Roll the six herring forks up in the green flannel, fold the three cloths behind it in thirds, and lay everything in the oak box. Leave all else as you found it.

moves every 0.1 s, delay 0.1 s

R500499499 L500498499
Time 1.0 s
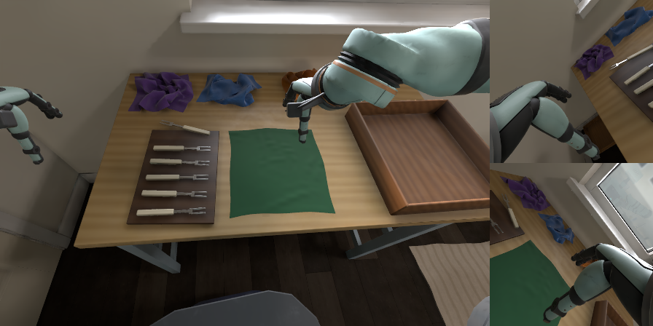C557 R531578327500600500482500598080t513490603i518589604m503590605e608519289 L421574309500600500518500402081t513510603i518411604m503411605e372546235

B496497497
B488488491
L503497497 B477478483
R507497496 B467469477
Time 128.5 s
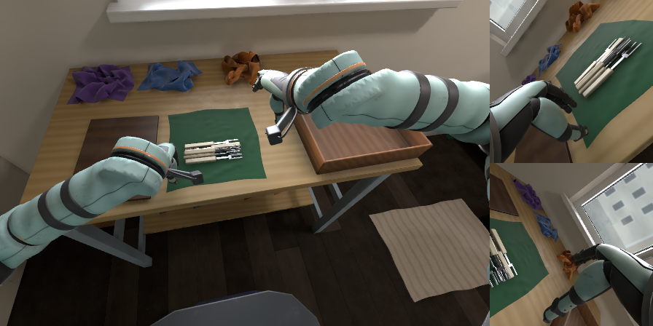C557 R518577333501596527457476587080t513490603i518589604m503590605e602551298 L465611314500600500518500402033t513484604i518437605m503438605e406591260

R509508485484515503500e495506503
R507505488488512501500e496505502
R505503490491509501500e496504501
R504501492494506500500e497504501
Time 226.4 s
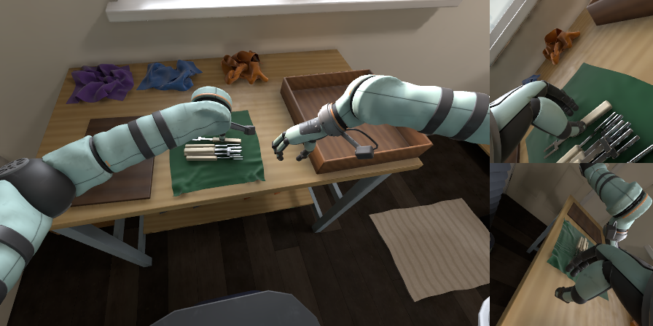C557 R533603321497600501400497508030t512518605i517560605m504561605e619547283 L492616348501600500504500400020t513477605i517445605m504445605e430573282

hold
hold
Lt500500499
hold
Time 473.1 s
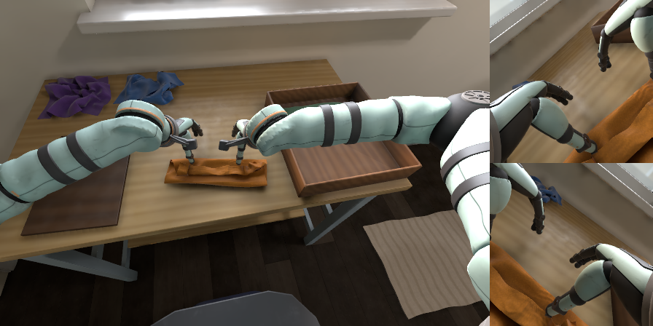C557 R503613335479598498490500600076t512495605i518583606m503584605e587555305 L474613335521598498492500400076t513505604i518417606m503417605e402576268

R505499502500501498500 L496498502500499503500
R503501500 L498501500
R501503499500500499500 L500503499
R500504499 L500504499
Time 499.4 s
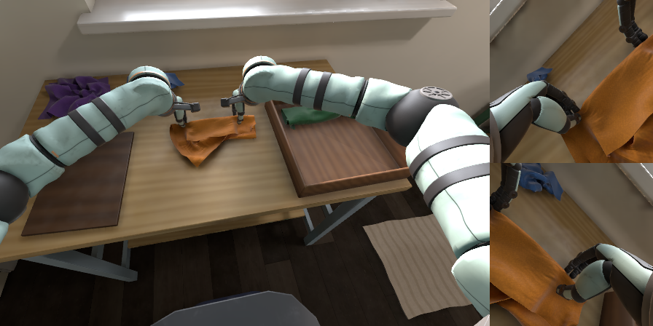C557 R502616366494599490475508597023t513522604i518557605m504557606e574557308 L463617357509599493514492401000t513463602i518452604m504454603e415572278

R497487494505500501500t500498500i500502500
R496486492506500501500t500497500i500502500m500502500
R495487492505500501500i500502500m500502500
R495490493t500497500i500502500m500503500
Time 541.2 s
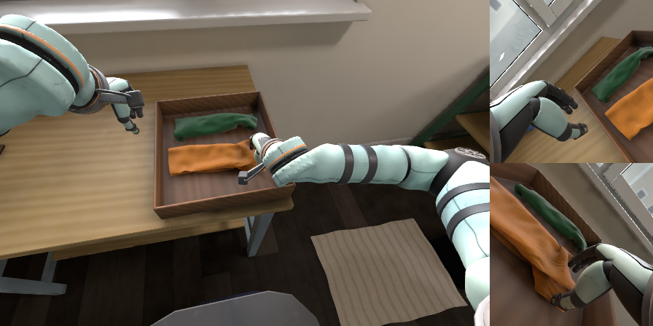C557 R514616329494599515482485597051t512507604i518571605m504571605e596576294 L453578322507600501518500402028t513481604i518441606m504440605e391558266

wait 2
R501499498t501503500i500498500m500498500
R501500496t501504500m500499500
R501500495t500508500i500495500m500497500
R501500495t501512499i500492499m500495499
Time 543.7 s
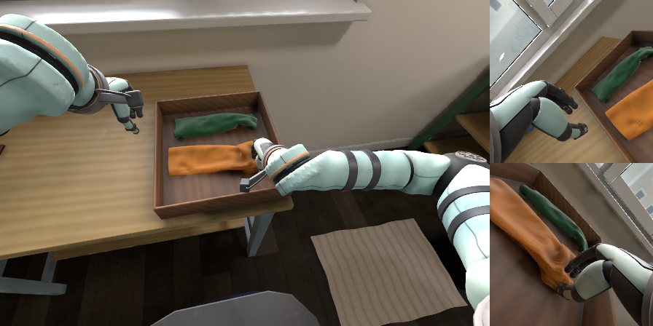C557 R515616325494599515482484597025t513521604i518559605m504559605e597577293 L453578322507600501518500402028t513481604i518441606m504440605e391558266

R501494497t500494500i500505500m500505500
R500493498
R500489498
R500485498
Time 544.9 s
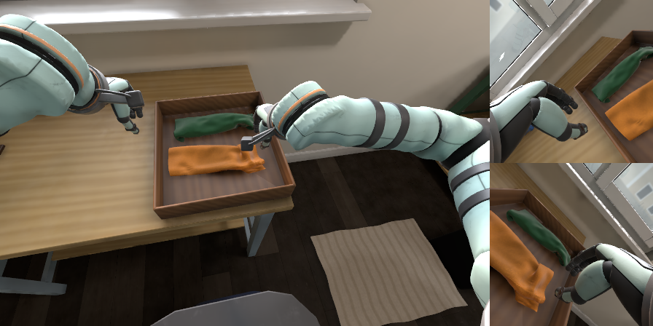C557 R515591328495600505482494598030t513519604i518561605m504562605e596561300 L453578322507600501518500402028t513481604i518441606m504440605e391558266

R511470512497500502500t500498500i500500501m500499500
R509478509498500502500t500502500i500499500
R505488505t500505499i500497500m500498500
R502495501t500498500i499500500m500500501
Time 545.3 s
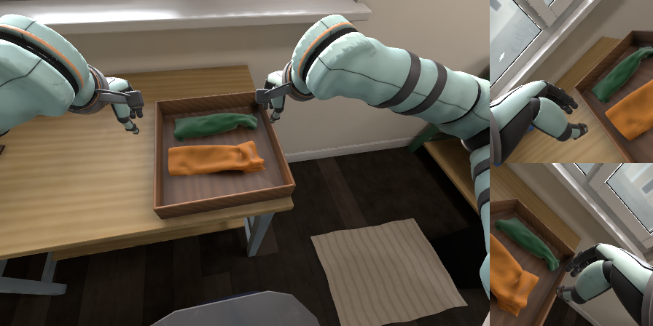C557 R519578334493600499482500598026t513521604i518560605m504560605e599552300 L453578322507600501518500402028t513481604i518441606m504440605e391558266

Ri500501500
Rt500496501
hold
B501504500
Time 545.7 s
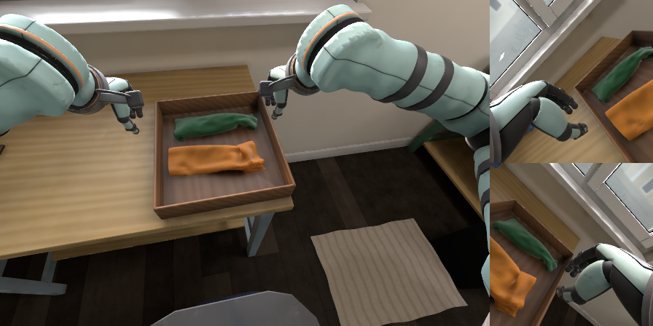C557 R520577334493600499482500598027t513520604i518559605m504560606e599552300 L453578322507600501518500402028t513481604i518441606m504440605e391558266

B502512500
B502521500
B503529500
B505536499
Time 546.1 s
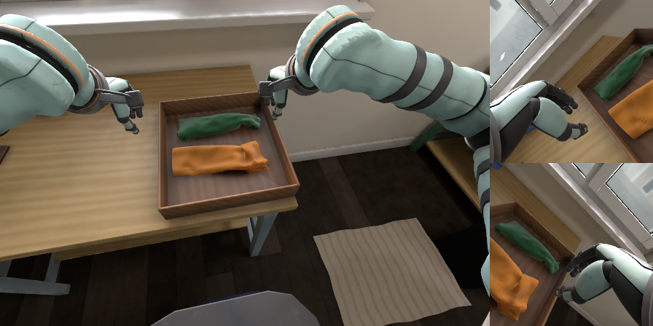C557 R519578334492600499482500598028t513519604i518560605m504560606e597552299 L452577322506600501518500402028t513481604i518441606m504440605e389558265

B506544499
B507550500
B507555500
B508560499
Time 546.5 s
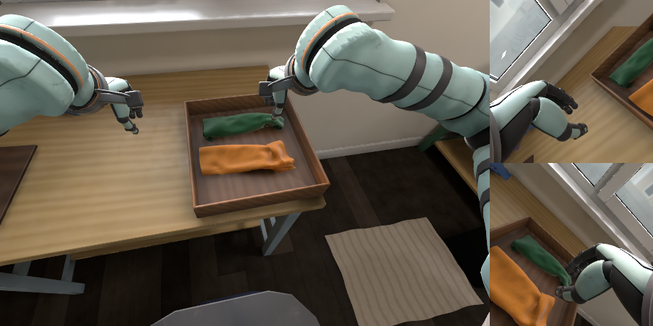C557 R519578334493600499482500598028t513519604i518560605m504560606e598552300 L452578322507600501518500402028t513481604i518441606m504440605e390558266

B509564499
B509566500
R499499499 B509568500
B509569499
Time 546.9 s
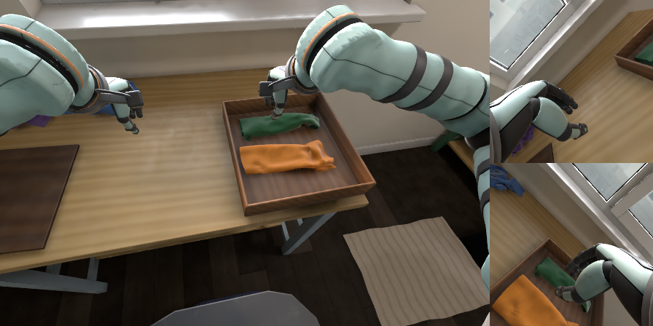C557 R520577334493600499482500598028t513519604i518560605m504560606e599552300 L453578322507600501518500402028t513481604i518441606m504440605e391558266

B509569499
B509567499
B508565499
B508561500
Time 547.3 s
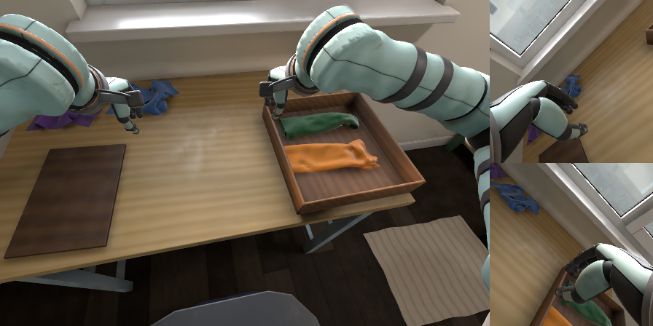C557 R520577334493600499482500598028t513519604i518560605m504560606e599552300 L453578322507600501518500402028t513481604i518441606m504440605e391558266

B508556500
B507550500
B506545499
B505538499
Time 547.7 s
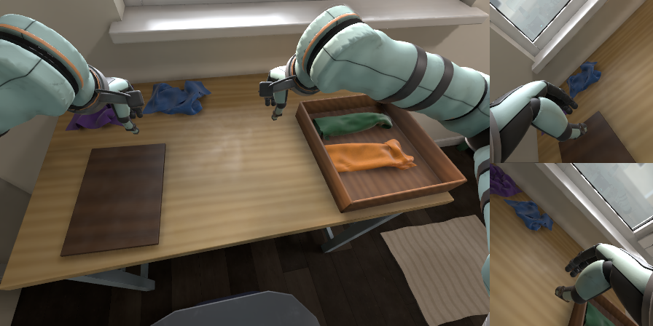C557 R520577334493600499482500598028t513519604i518560605m504560606e600552300 L453578322507600501518500402028t513481604i518441606m504440605e392558266

B504530500
B503522500
B501513500
B500505500
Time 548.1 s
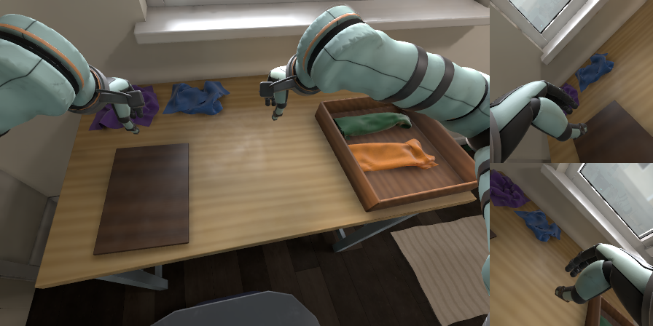C557 R520577334493600499482500598028t513519604i518560605m504560606e600552300 L453578322507600501518500402028t513481604i518441606m504440605e392558266

hold
hold
hold
hold
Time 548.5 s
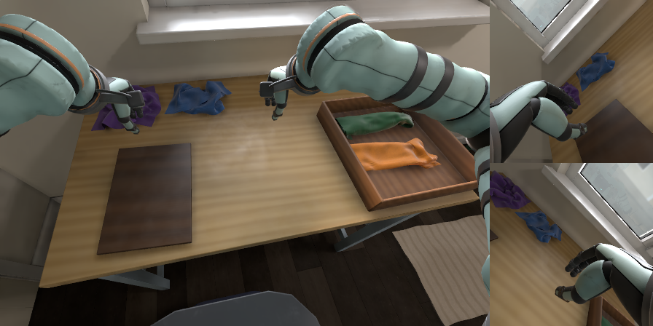C557 R520578334493600499482500598028t513519604i518560605m504560606e599552300 L453577322507600501518500402028t513481604i518441606m504440605e390558266

hold
hold
hold
R498501507502500500500 L500501508502500500500
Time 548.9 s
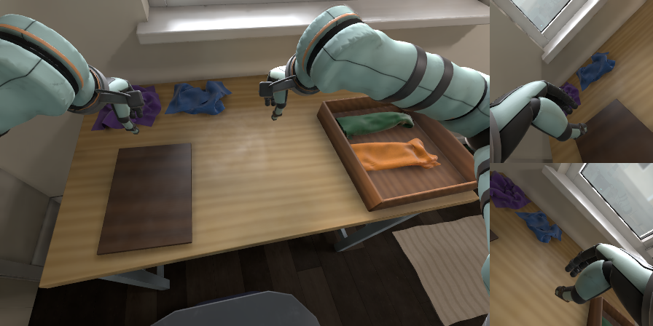C557 R520578334493600499482500598028t513519604i518560605m504560606e599552300 L453578322507600501518500402028t513481604i518441606m504440605e391558266

R494504516504500501500 L498505518504500501500
R491508525505500501500 L497510528505500501500
R488512531506500501500 L497513535506500501500
R486514533506500501500 L497515538506500501500
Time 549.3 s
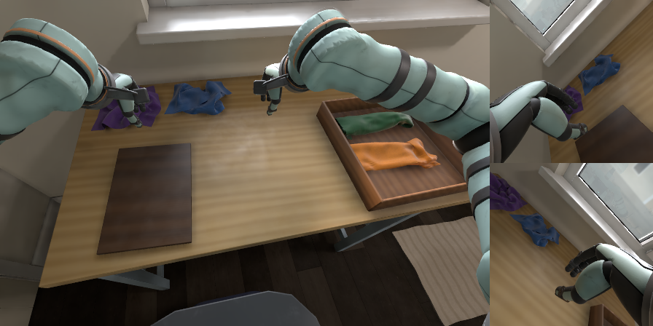C557 R517580341492600504482495598028t513519604i518560605m504560606e596556301 L452580330506600506518504402028t513481604i518441606m504440605e393562267

R486515532506500501500 L497516537506500501500
R486517531505500501500 L498518536505500501500
R486518531 L498519535504500501500
R485519531502500500500 L498520534
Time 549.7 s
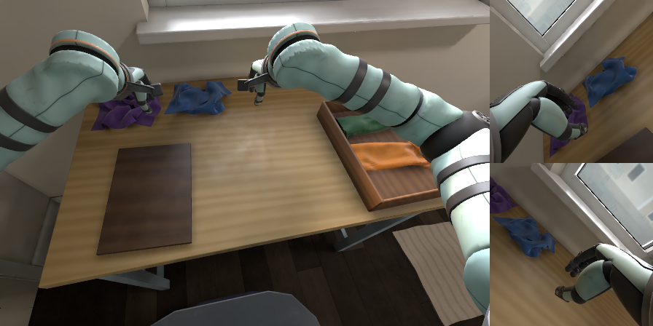C557 R511587356491599511482488598028t513519604i518560605m504560606e588563303 L451588347505599512518511402028t513481604i518441606m504440605e400569270

R484520530 L498521533
R483523529501500499500 L498523532500500501500
R483524527500500498500 L499524530499500502500
R486520521499500498500 L500520524499500502500
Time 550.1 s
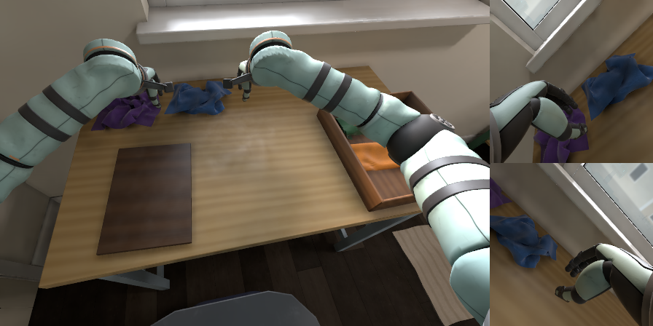C557 R504597370492599511482488598028t513519604i518560605m504560606e577568305 L450598362504599513517512402028t513481604i518441606m504440605e408571274

R490514514499500499500 L500514516499499502500
R495506506 L500506507
hold
L500498499
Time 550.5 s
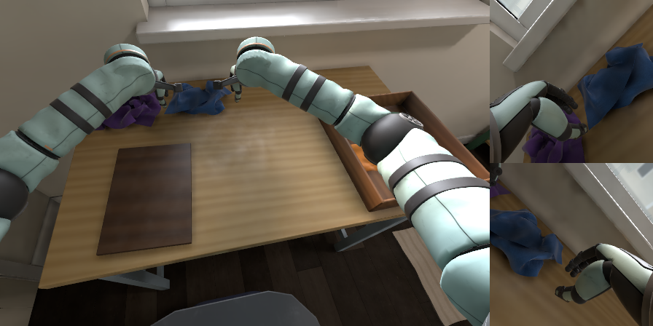C557 R500604377494599509482490598028t513519604i518560605m504560606e568569306 L450606370501599510518510402028t513481604i518441606m504440605e415571278

hold
R500499499
hold
hold
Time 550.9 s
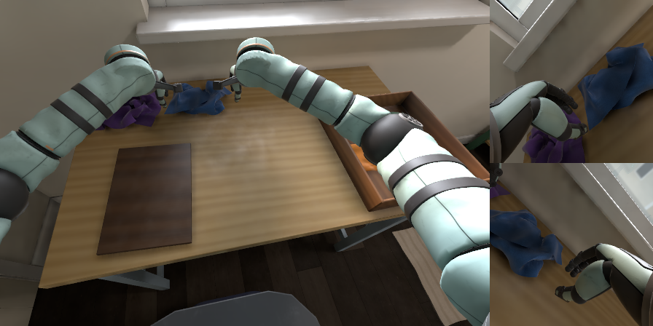C557 R500604377494599510482489598028t513519604i518560605m504560606e568569306 L450606370501599511518510402028t513481604i518441606m504440605e415571278

L501498497 B501500500
L501498495 B503500500
L501499492 B506500500
L501499490 B509500500
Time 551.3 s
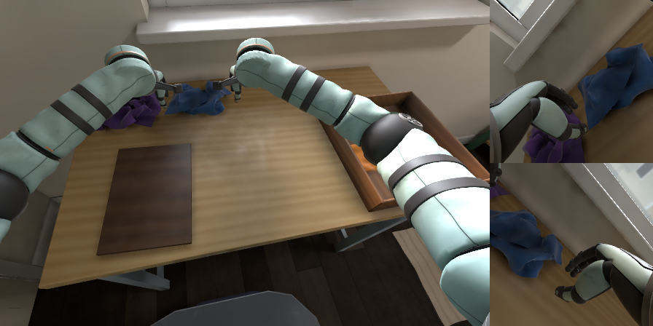C557 R500604377494599510482489598028t513519604i518560605m504560606e568569307 L450606370501599511518511402028t513481604i518441606m504440605e415572278

L502499489 B512500500
L503499487 B513500500
L503498486 B514500500
L503497485 B513500500
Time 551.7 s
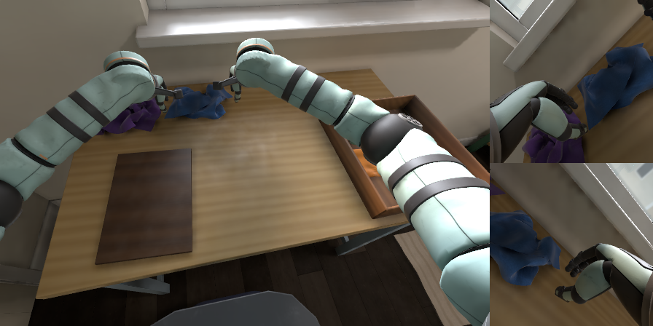C557 R500604377494599510482489598028t513519604i518560605m504560606e568569306 L451606365501599511518511402028t513481604i518441606m504440605e412574276

L502498486 B512500500
L502498488 B510500500
L502498491 B508500500
L501498494 B505500500
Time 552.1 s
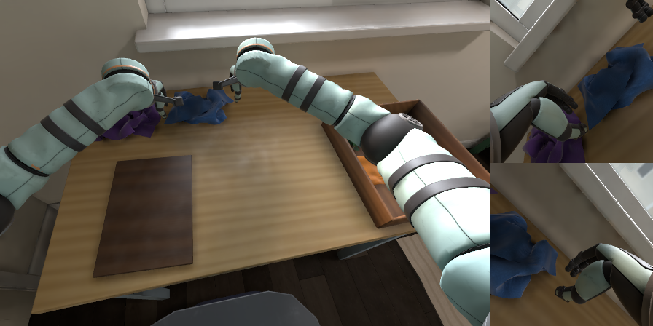C557 R500604377494599510482489598028t513519604i518560605m504560606e568569306 L452606359501599511518511402028t513481604i518441606m504440605e409575273

L500498497
hold
hold
hold
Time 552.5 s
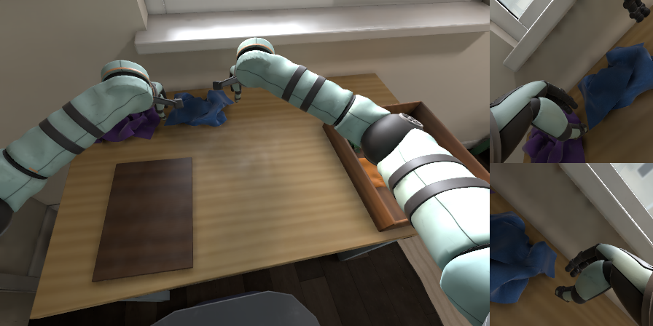C557 R500604377494599510482489598028t513519604i518560605m504560606e568569306 L452606358501599511518511402028t513481604i518441606m504440605e409576272

hold
hold
hold
hold
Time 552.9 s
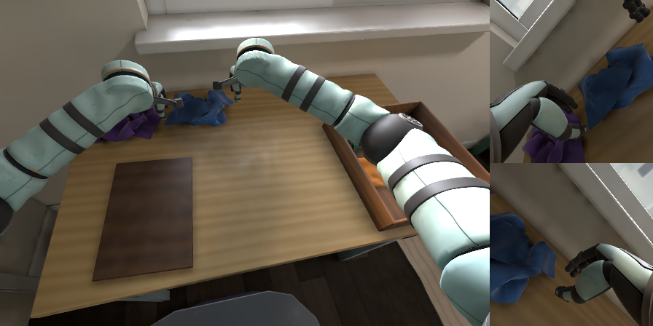C557 R500604377494599510482489598028t513519604i518560605m504560606e568569306 L452606358501599511518510402028t513481604i518441606m504440605e409576273

R498499502500496499500i500499500m500499499 L501499501499503500500
R495500506500491498500t500501500 L501500504499506500500t500499500i500501500m500501500
R492501510500486498500 L502502506498509501500
R490502513500483497500i500499500m500499500 L502503507497512501500
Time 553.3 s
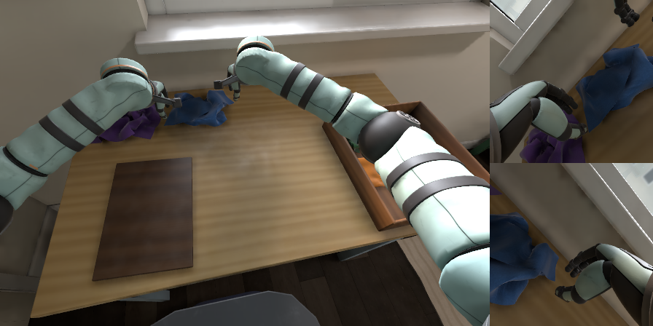C557 R498605379495599509473490596027t513520604i518559605m504559605e567568307 L452606360501600509512509401027t513481604i518441606m504441605e409575273

R490502513500483497500t500504499i500498500 L502503507498512501500t500495499i500504499m500502499
R492503511500484498500t500501500i500499500 L502503506498511501500t499500500i500501500m500501500
R493503508501487498500t500503500i500499500 L503503505498509501500t500496499i500503499m500502499
R494504506501489498500t500499500 L503503504499507500500t500501500i500499500m500500501
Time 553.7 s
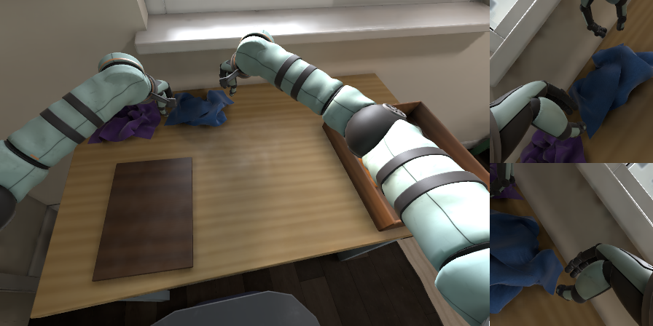C557 R494607385497600507450492586023t513522604i518558605m504558605e560565308 L453609363501600505494505400023t513478604i518443605m504442605e411573275

R496504504500492499500 L502504503499505500500
R498505502500495499500 L501504501499504500500
R499506500 L500504500t500501501
R501506499 L500504499
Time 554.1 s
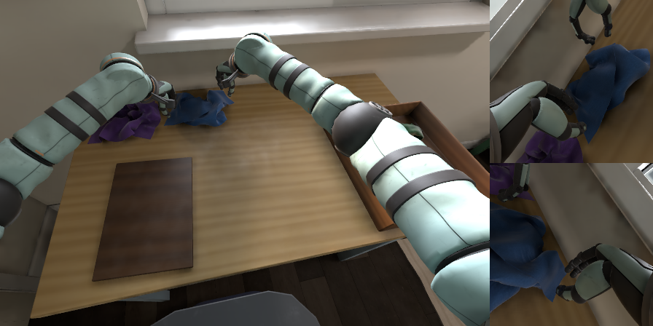C557 R493610387499600507441493580024t513521604i518557605m504558605e554565308 L454611365501600503487503401024t513479604i518443605m504442606e412573276

R501506497 L500504498m500500499
R501507497 L500505498
R500506498 L501504499
R500504498 L501502499
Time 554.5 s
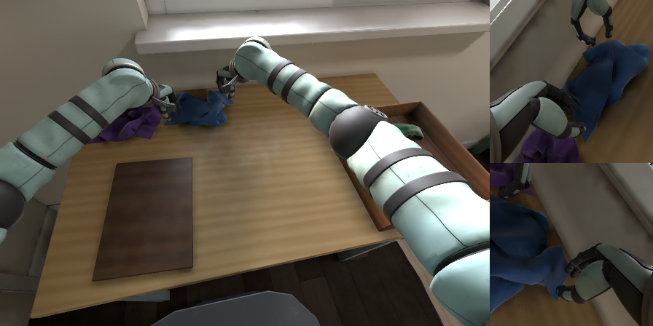C557 R493614387499600507441493580024t513521604i518557605m504558605e552566307 L454614365501600503487503401024t513479605i518443605m504442605e413574276

hold
L500499498
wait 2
R501498498
hold
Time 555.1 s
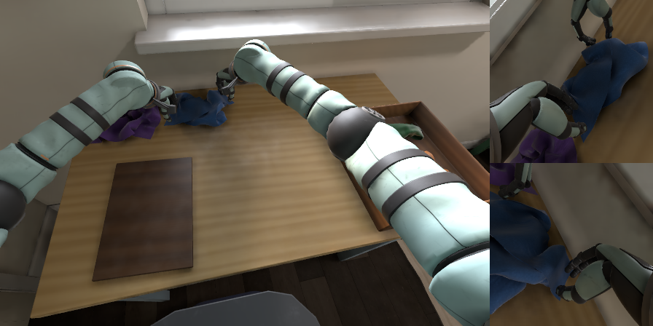C557 R493615387499600507441493580024t513521604i518557605m504558605e552567307 L454615365501600503487503401024t513479605i518443605m504442605e413575275

R501498497
R502497497
hold
hold
hold
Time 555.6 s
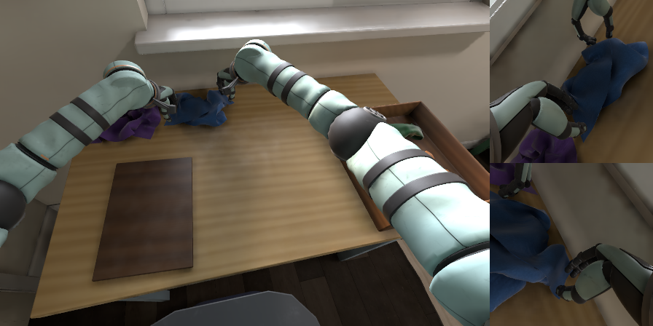C557 R493615387499600507441493580024t513521604i518557605m504558605e552567307 L454615365501600503487503401024t513479605i518443605m504442605e413575275

R500499497 L501499499
R499502496 L501501499
R499503496 L501503499
R500503497 L500503499
R500502497 L500503499
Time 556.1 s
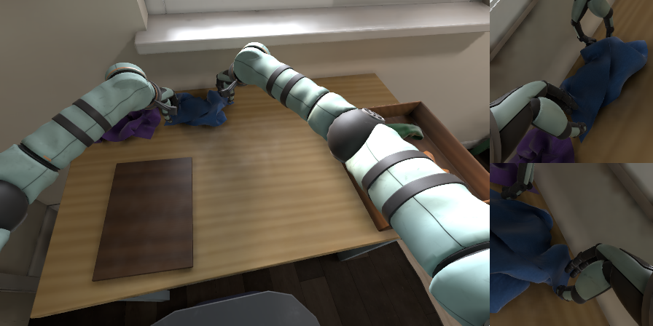C557 R492616387499600507441493580024t513521604i518557605m504558605e552567307 L454616365501600503487503401024t513479605i518443605m504442605e413575275

R500502497 L500502499
R501502498 L500502498
R501502498 L500502498
R500501497 L501501499
